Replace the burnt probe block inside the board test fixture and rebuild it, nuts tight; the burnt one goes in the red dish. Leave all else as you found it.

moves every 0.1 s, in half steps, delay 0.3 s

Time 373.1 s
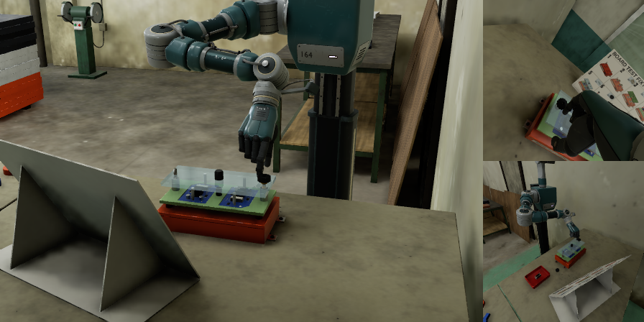C522 R517630551500600500471500404030t515515624i514576625m506544574r490540566l478539560e456573619

R497500478i500505500
R488498480i499507500
R477498487i498509501
R468498494i498509500
R462500504i497509500
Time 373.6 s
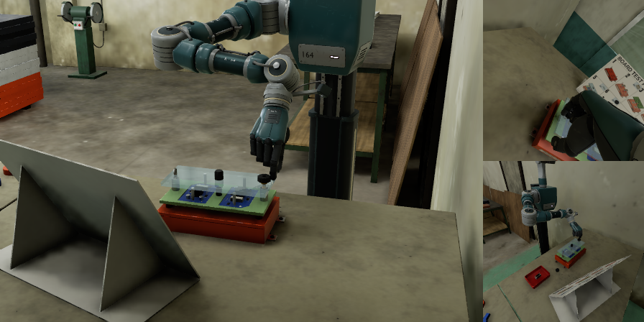C522 R523630546500600501473501404029t515515624i517573625m506544574r490540566l478539560e460574614

R460502514i495506500
R472500524
R490500529i497493500
R507500525i500493500
R518500519i501494500e502496498
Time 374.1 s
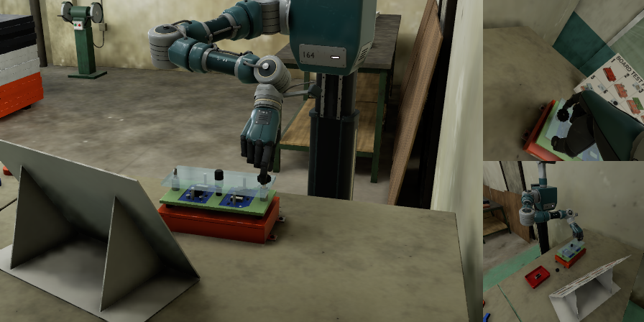C522 R518630544500600500473500404036t515515624i517588625m506544574r490540566l478539560e456573618

R525500511i501495500
R532500505i502495500
R538500496i502495500
R542500485i502498500
R526500476
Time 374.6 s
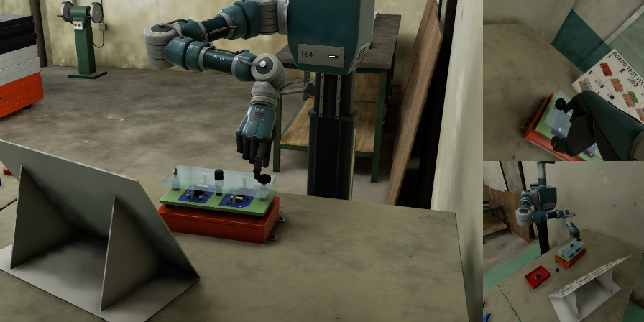C522 R516630550500600500471500404033t515514624i513581625m506544574r490540566l478539560e455573620

R511500475i501506501
R495500478i500506501
R486498482i500507500
R477500486i499508500
R470500494i498508500
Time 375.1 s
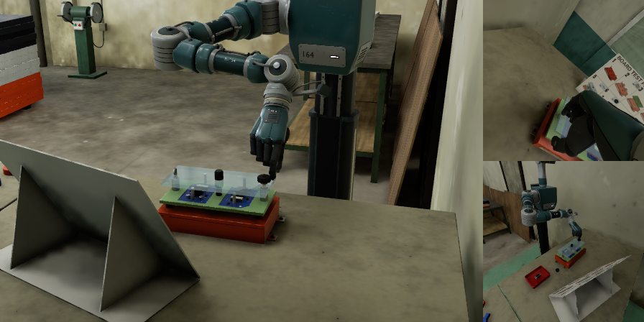C522 R523630547500600501472501404029t515515624i516574625m506544574r490540566l478539560e459574614

R464500503i498508500
R462500516i496503500
R477500525i497496500e484492520
R492500528i497493500
R502498518i499492500
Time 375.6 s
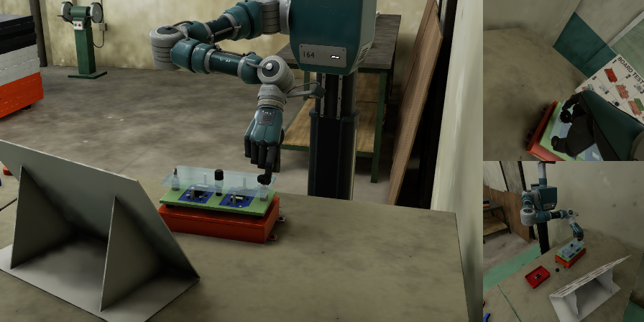C522 R518630544500600500473500404035t515515624i518586626m506544574r490540566l478539560e457574617

Ri500493500
Ri501494500
Ri501495500
R504500501i502496500
R507500505i502496500
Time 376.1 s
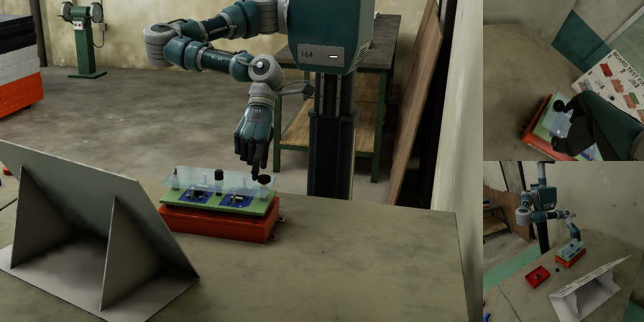C522 R514630548500600500472500404033t515514624i513582625m506544574r490540566l478539560e454573620

R512500508i502497500
R514500509
R514500509
R516500509i502498500
R519500504
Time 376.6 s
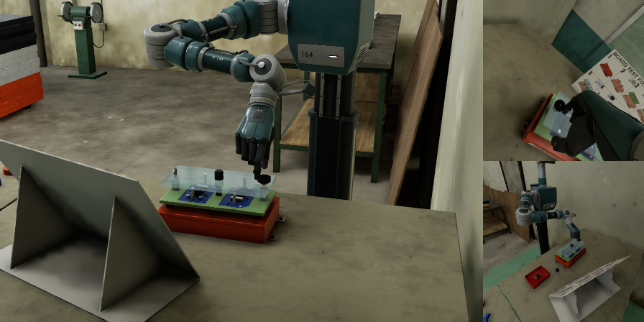C522 R515630549500600500472500404031t515515624i514578625m506544574r490540566l478539560e455573620

R521498502i502499500
R520498500i502502500
R518500498
R515500495i501506501
R513500493i501507501
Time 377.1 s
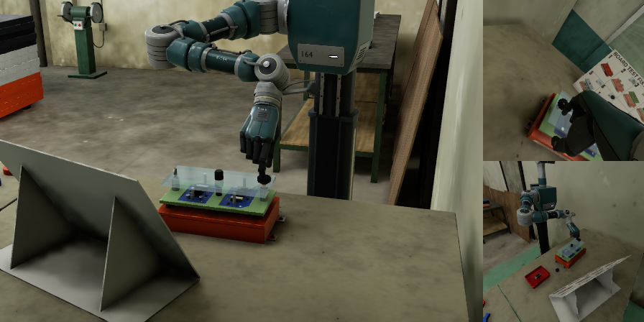C522 R518630551500600500472500404029t515515624i515574625m506544574r490540566l478539560e455573619

R512500491i501508501
R512502491i500509500
R512502489i500510500
R508500488
R503500487i499509500
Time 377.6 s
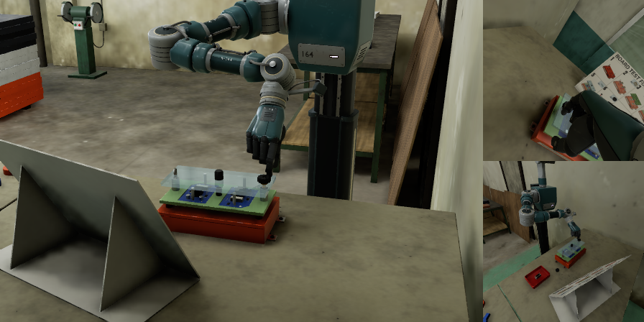C522 R521630550500600500472500404029t515515624i517575625m506544574r490540566l478539560e457574617

R501500485
R499500486i498509500
R495498487
R492498489i497506500
R490498490
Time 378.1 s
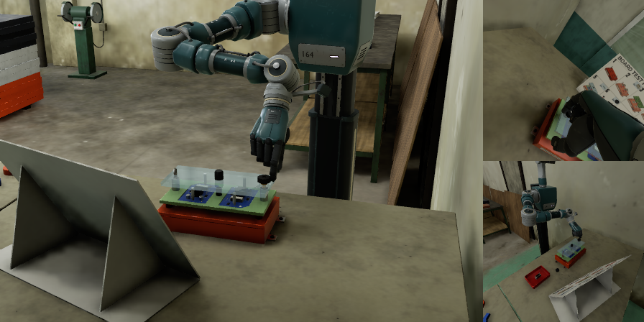C522 R523630547500600501473501404032t515515624i517580625m506544574r490540566l478539560e459574615

R488500492i497503500
R485500495i498501500
R484500499i498499500
R484500501i498497500
R484500503i498494500
